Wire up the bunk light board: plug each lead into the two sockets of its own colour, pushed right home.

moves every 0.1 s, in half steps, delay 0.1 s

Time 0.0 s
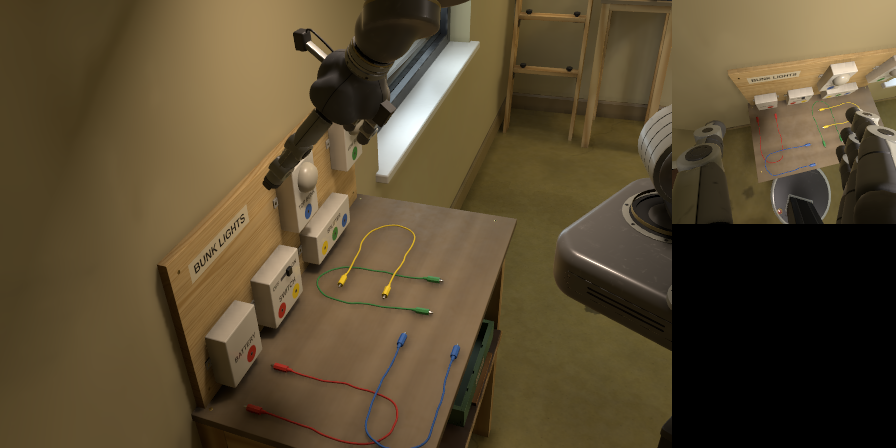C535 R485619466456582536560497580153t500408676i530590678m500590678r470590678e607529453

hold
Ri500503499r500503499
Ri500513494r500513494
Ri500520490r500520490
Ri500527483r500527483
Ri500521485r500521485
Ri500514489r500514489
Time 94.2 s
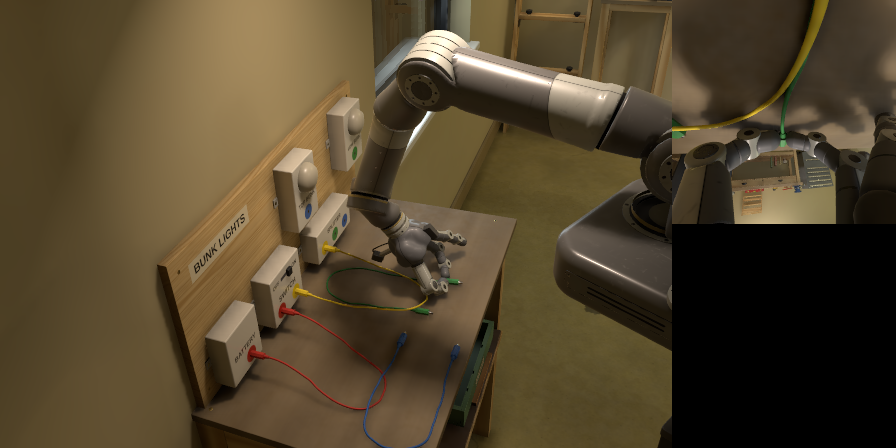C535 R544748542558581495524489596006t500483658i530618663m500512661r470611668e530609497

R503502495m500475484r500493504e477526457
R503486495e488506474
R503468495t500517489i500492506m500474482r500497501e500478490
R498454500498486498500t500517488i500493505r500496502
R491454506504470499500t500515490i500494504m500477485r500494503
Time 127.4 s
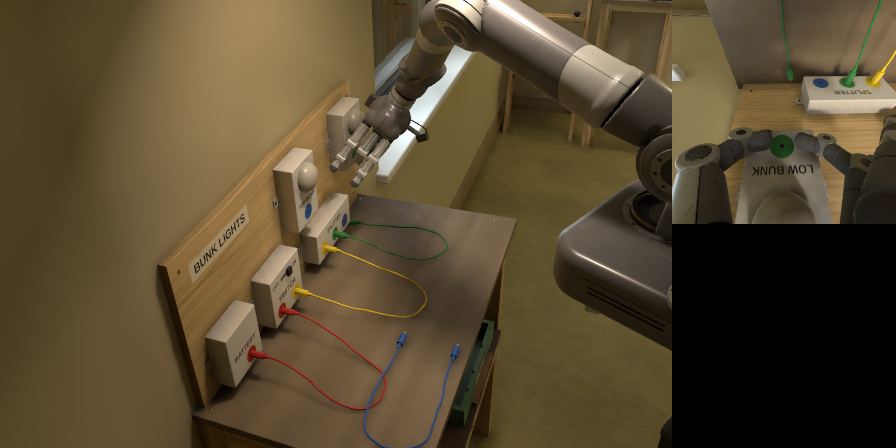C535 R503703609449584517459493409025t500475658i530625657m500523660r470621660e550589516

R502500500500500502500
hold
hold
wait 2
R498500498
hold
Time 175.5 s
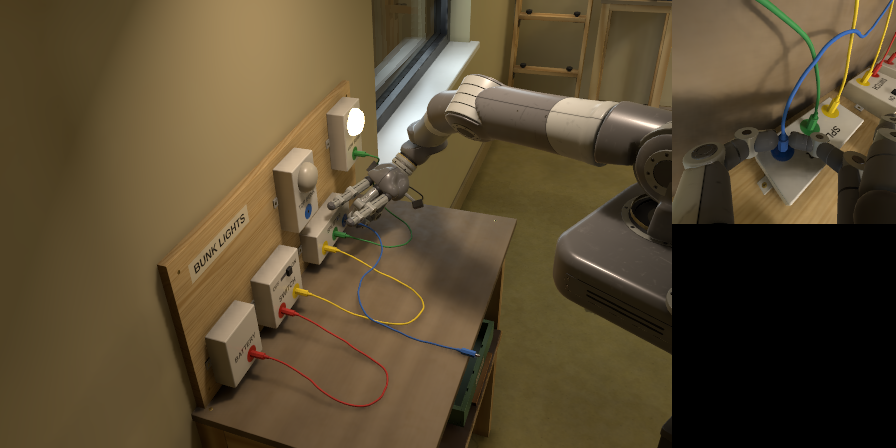C535 R494737587432564465474433430011t500481658i530622659m500515660r470622659e556639531

Rt500510494i500498501m500484490r500499501
Rt500517489i500495504m500476482r500495504
Rt500518489i500493506m500474481r500492506
Rt500518490i500494504m500473482r500491507
R500498500i500495503r500492506
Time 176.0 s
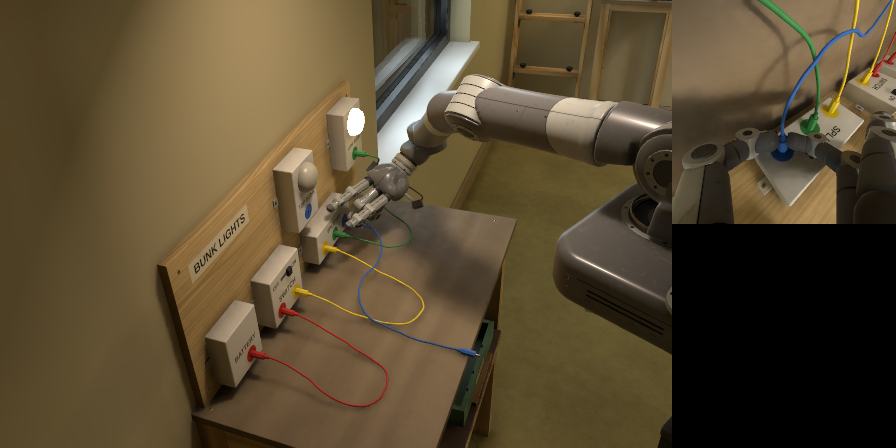C535 R494737587432564465474433430007t500483656i530614666m500513658r470615665e556639531

R498496498i500496503r500492505
R492496501i500492505r500495503
R488498504i500493504r500496503
R483498507i500497502r500494503
R479496508i500497501r500496502
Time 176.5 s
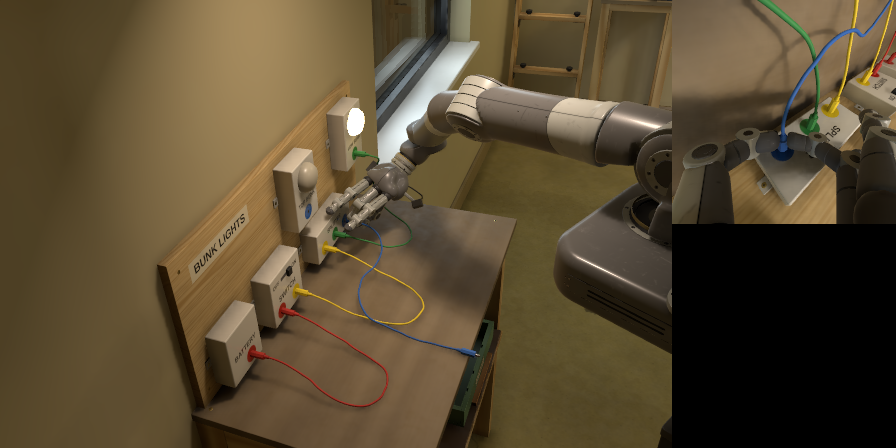C535 R494737588432564464474433430007t500483656i530604672m500513659r470606671e557640531

R477496508500500500500r500501499
R475496508
Rt500517490i500496502m500472481
Ri500495502
hold
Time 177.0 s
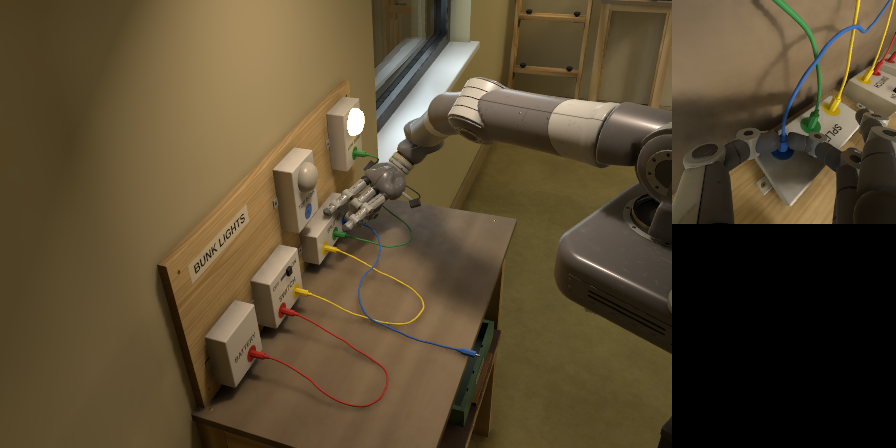C535 R493737588432564464473433430007t500483656i530600674m500513659r470602674e557641531

Ri500496502
hold
R488496504
R494496501e496502499
R498498498e493502495
R498498498
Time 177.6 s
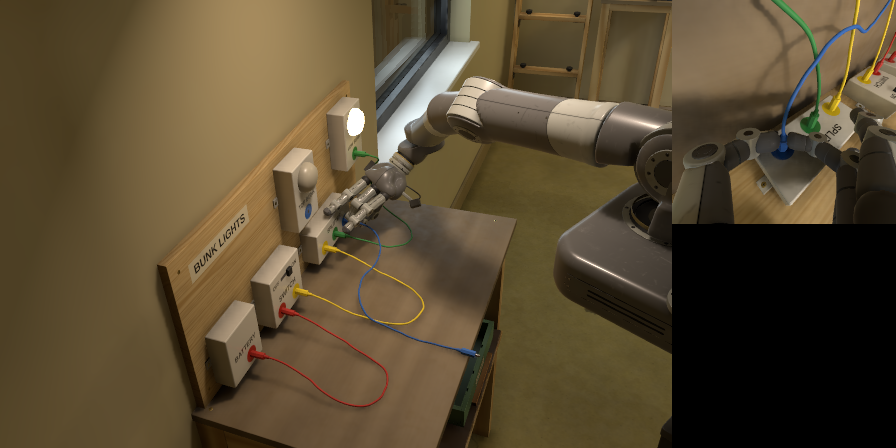C535 R493737588432564464473433431007t500483656i530595677m500513659r470602674e556640530

hold
hold
R498496500t500509496m500484492r500503498
Rt500500499m500499500r500501500
Rt500499500m500501500
Rt500498499m500502499
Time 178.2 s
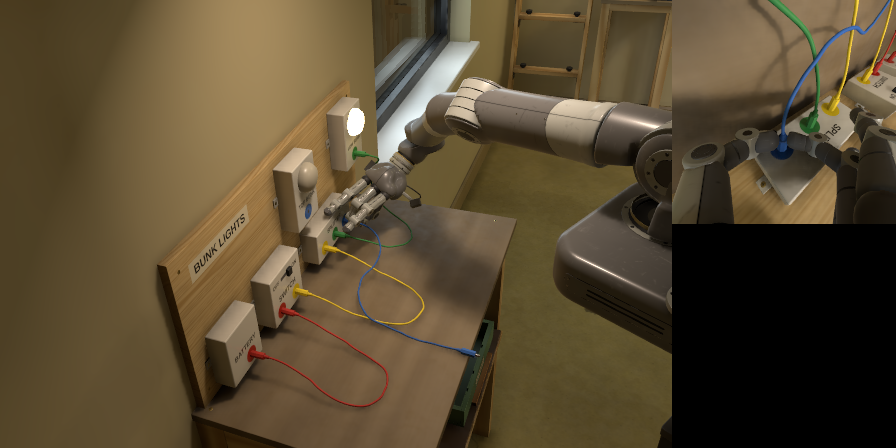C535 R493737588432564464474433430010t500481657i530595677m500514660r470602674e556640530

Rt500497499m500503499r500501500
Rt500494501i500509496m500507500r500506496
Rt500494501i500517491r500512492
Rt500497501i500517490r500516488
Ri500514491r500514490
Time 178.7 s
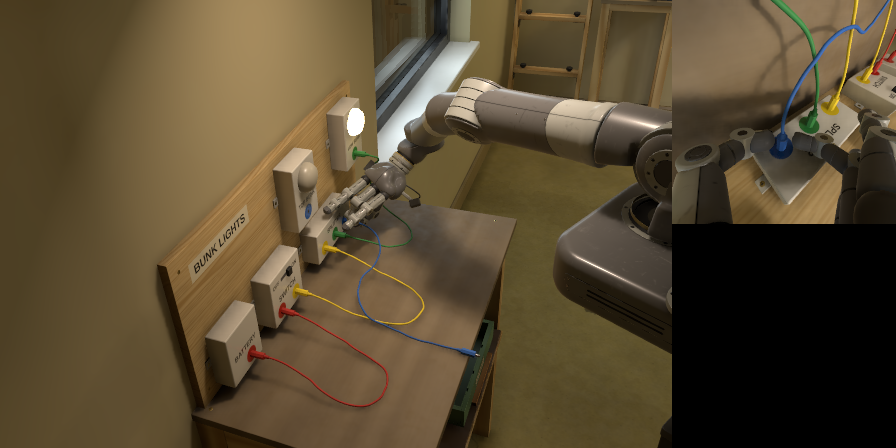C535 R493737588432564464474433430023t500475657i530609669m500521660r470612668e556640530

Ri500511491r500507495
Ri500510492r500505496
Ri500508493r500505495
Rr500505496
Rr500505496
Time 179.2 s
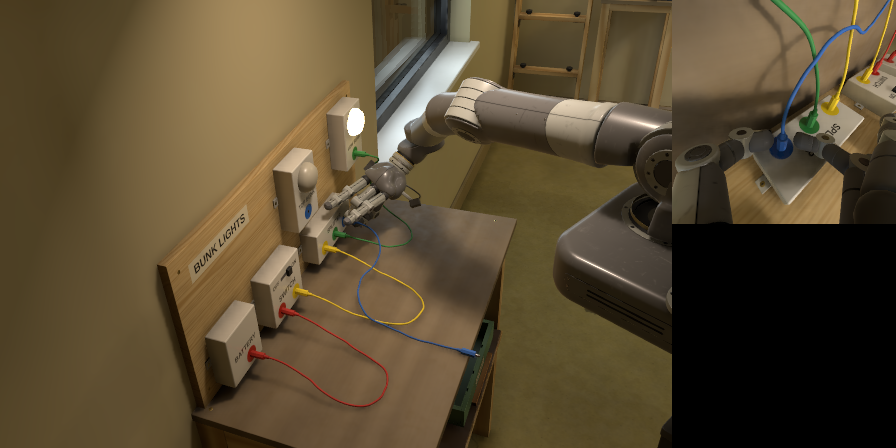C535 R493737588432564464474433430023t500475657i530623658m500522660r470620661e556640530

R513496496
R535490488502498500500i500501499
R549484480510496496500r500502498
R552478469519494491500
R548474460524492488500
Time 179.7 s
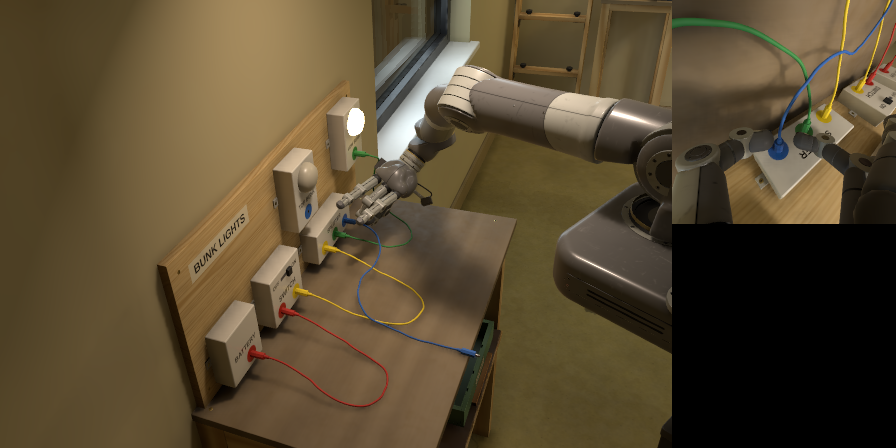C535 R502733584434568468474439425023t500475658i530625657m500522660r470624657e549629525

R554472449528484485500
R566470432534468484500e431450412
R566470420532454485500e436464407
R557476416526444486500e450480419
R551480419520436487500e460492428
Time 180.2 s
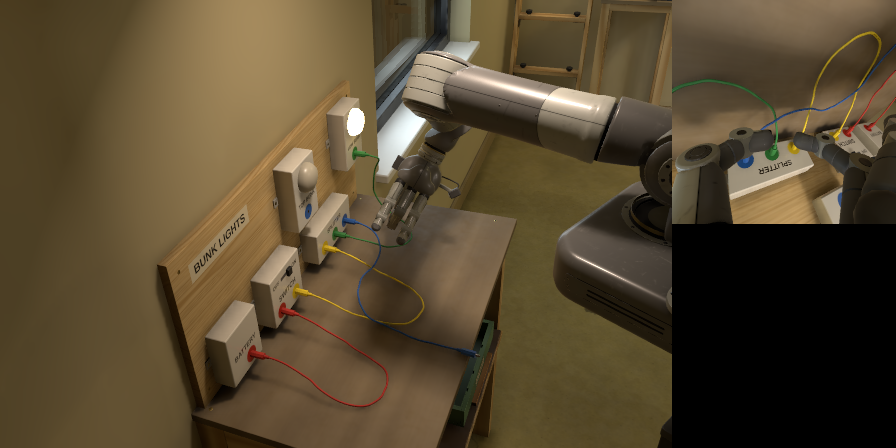C535 R519726565453584472496467406023t500475658i530625657m500522660r470625657e532616503

R550484421518434489500e461504423
R548484419517436491500e462510417
R545486418515436493500
R542490422516434497500
R536494425512434500500
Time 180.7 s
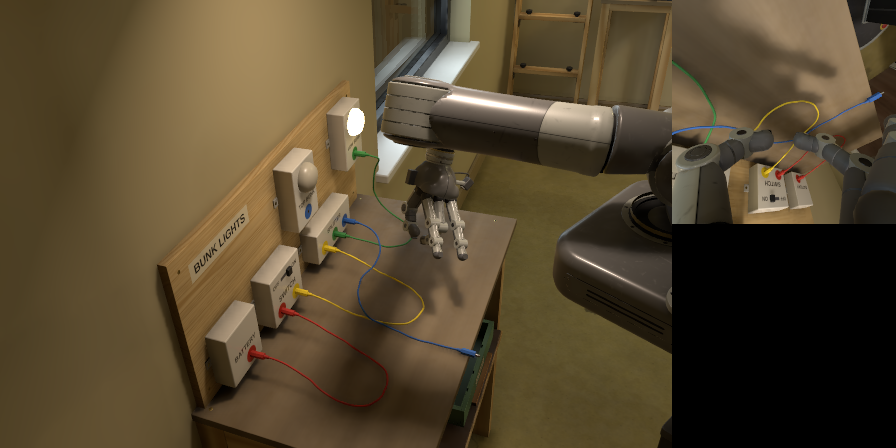C535 R531722545475591467546481413023t500475658i530625657m500522660r470625657e524617485

R530496426509436503500e480530416
R527500431507438503500
R524506433503438504500
R516510437499436504500
R510512440495438505500
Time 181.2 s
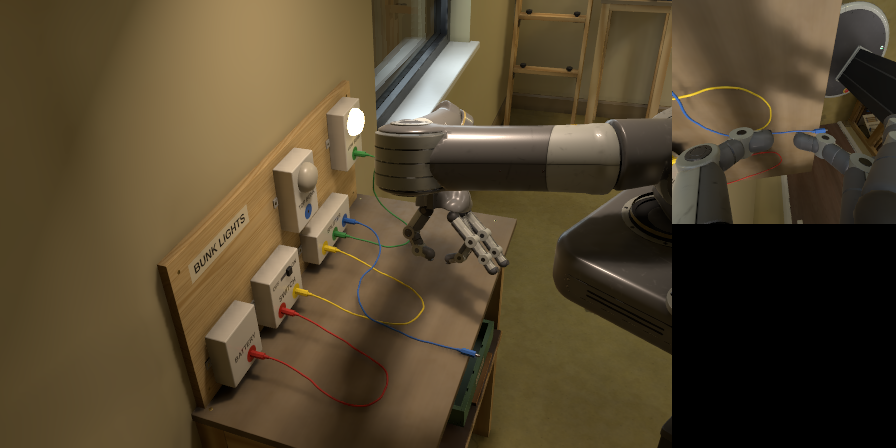C535 R539723524495593464591490460023t500475658i530625657m500522660r470625657e519626459

R507514442492438501500e500540439
R505516444492438501500e504548437
R505516442492438499500
R505516442492440499500
R505516442492440499500
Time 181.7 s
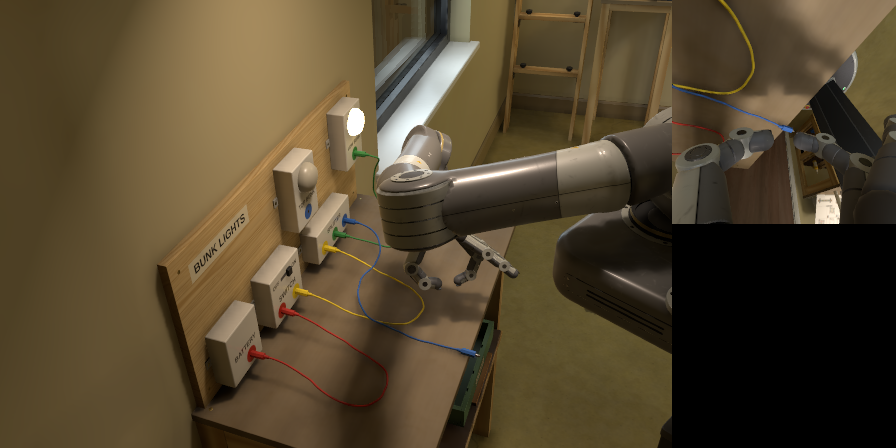C535 R541726509515591461599490514023t500475658i530625657m500522660r470625657e519635444

R505516442491438497500e524546421
R503516445491440495500e531552416
R503518445493440495500e537548417
R504522449493440495500
R507528456493444493500e538530433
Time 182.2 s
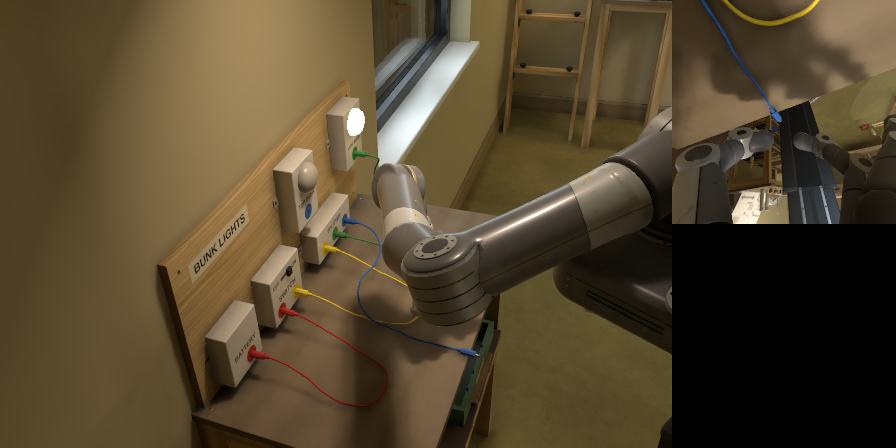C535 R543732492541587472569490571023t500475658i530625657m500522660r470625657e529650417

R507536470492452491500e525516457
R506536485495464493500e514506475
R505532493495474495500e506500489
R504522497497484496500e501496496
R500510500500494498500
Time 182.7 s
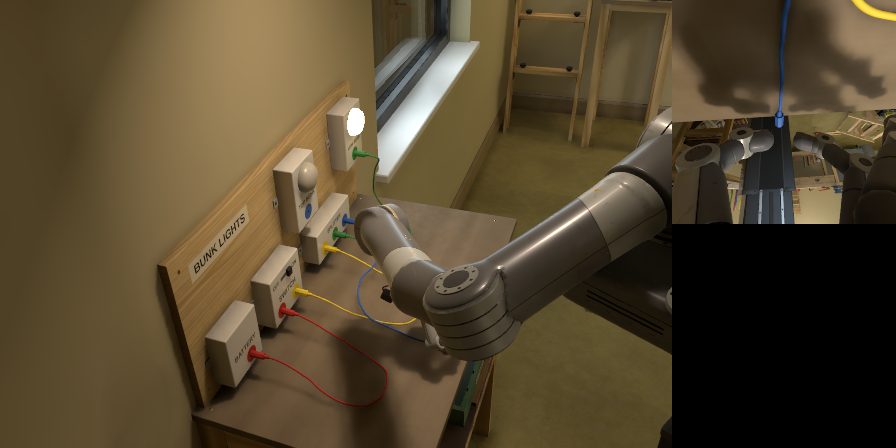C535 R545740488554583483542491590023t500475658i530625657m500522660r470625657e533652410

hold
hold
hold
R504512497500500498500e495494507
R503524495499502496500e490488512
R501526496e492496513
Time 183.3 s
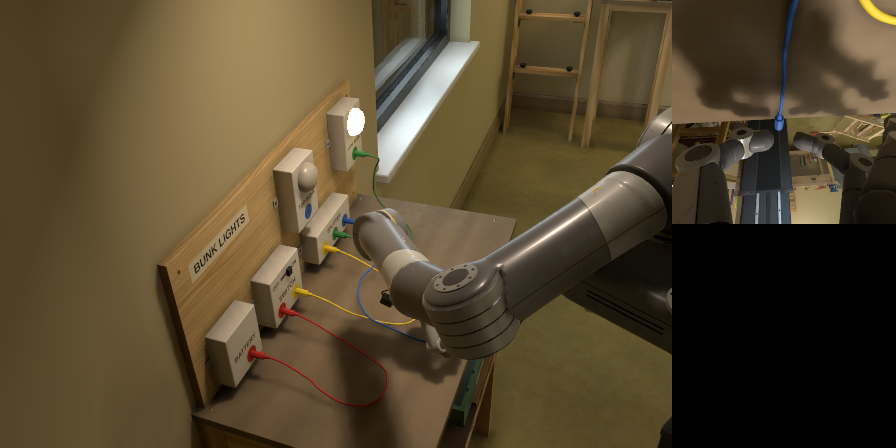C535 R545743488555582483542491590023t500475658i530625657m500522660r470625657e532651411

R500524498500500498500
R502518498
R502512500
R500506500
R500504500
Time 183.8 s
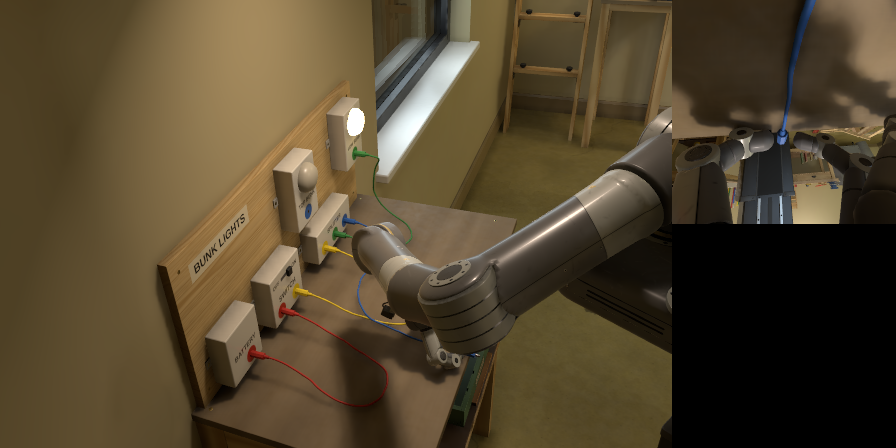C535 R545747487556581483542490590023t500475658i530625657m500522660r470625657e532652412

hold
hold
hold
R504502499
R506502499t500501501e496490501
R504504499e493484505
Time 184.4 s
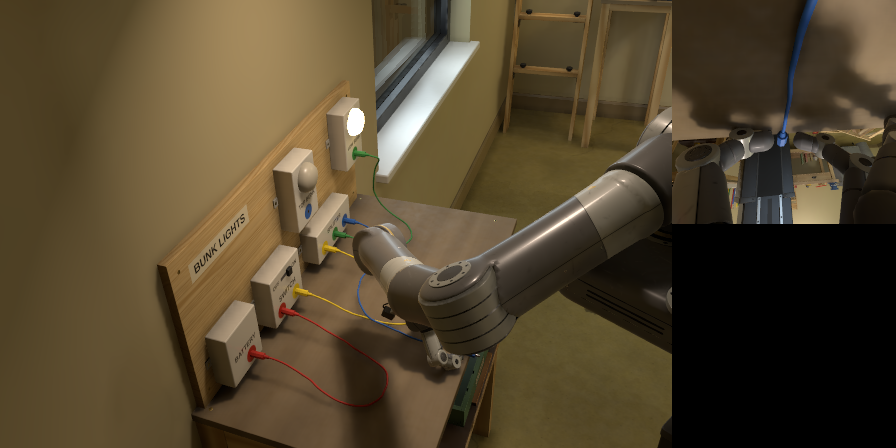C535 R546748487556581483542490590023t500476657i530625657m500522660r470625657e532652412

Re494486503
R502504500
Rt500499501
hold
Rt500499502
hold
R502502500t500499502
R502500500
R502500500t500498502
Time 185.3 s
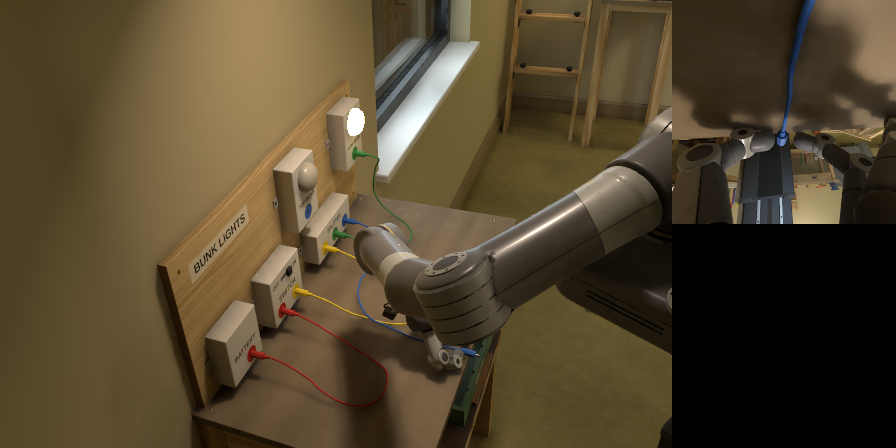C535 R546748487556581482542491590023t500476658i530625657m500522660r470625657e531649413

R502500500
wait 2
Rt500504500m500496501
Rt500505499
Rt500505499m500495500
Rt500504499m500495499
Rt500503500m500495500
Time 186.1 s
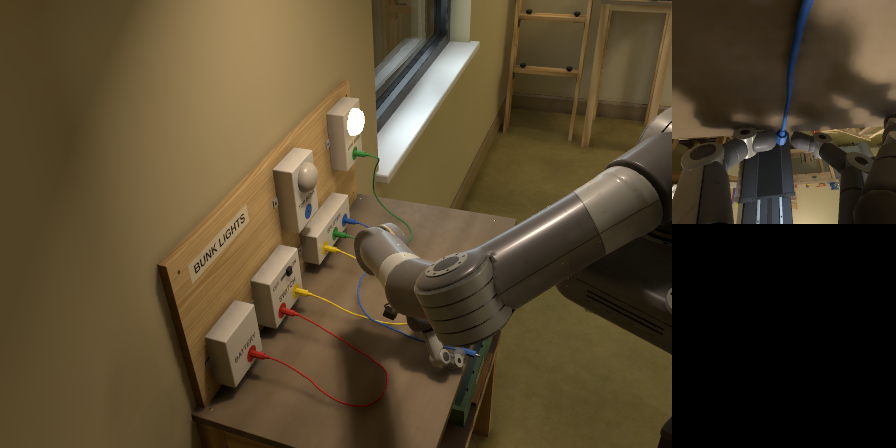C535 R546748487556581483542490590014t500480658i530625657m500517660r470625657e531650413

Rt500503500m500495500
Rt500504500m500495500
Rt500501500m500499500
Rt500505496i500497503m500491494r500497503
Rt500511493i500493506m500481488r500493506
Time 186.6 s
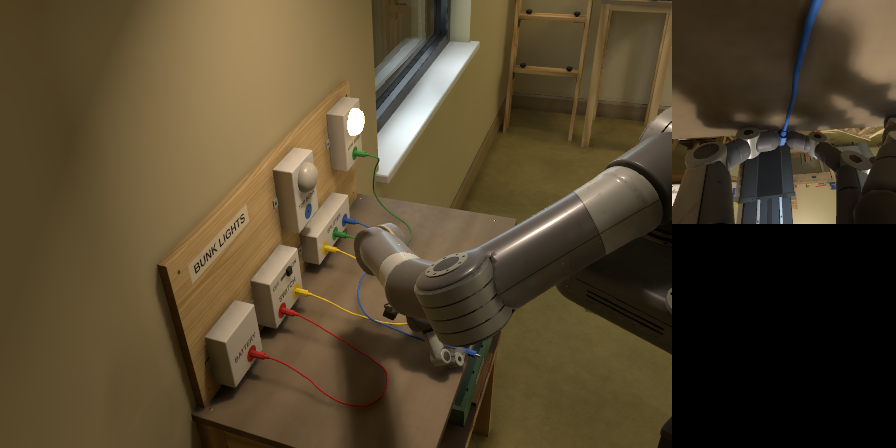C535 R546748487556581483542490590007t500483659i530625657m500513661r470625657e531650413

Rt500516489i500493506m500474482r500493506
Ri500492506m500474482r500492506
R500498500t500518487i500492506m500472479r500492506
R500480500500502502500i500492506m500472480r500492506
R498458500498506502500t500520486i500492506m500470479r500492505
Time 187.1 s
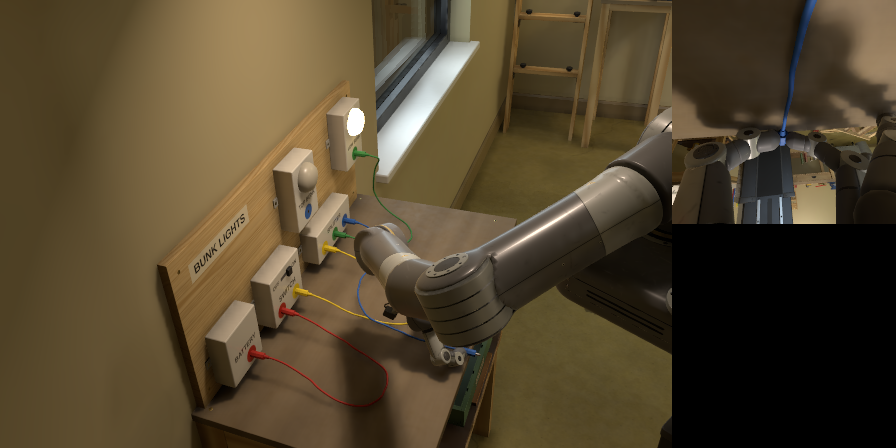C535 R546747487556581483542490590006t500483658i530617663m500512660r470614666e531648412

R490436504501516504500t500519488i500492505m500472481r500492505
R481422505503528506500t500516490i500492505m500476485r500492505
R466426504503542506500t500512492i500492505m500481489r500492505e474420537
R456440501503554506500i500492505m500482489r500492505e472422553
R450450502505560505500t500514491i500492505m500479487r500495502e477420556
